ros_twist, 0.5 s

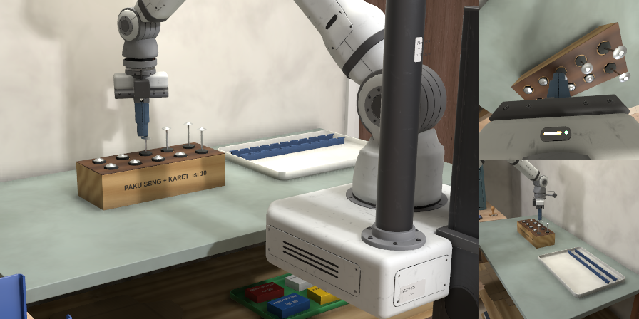R 650 149 126, 0 -1 -100, -44 -90 0, 0. Base. Camera -813 948 506, 78 -56 -26, -58 -81 0

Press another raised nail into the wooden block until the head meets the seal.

twist: {linear: {x: -0.014, y: 0.000, z: -0.020}, angular: {x: 0.01, y: 0.01, z: 0.00}}
gripper: {position: 0.005}
cmd_vel: {linear: {x: 0.000, y: 0.000}, angular: {z: 0.000}}
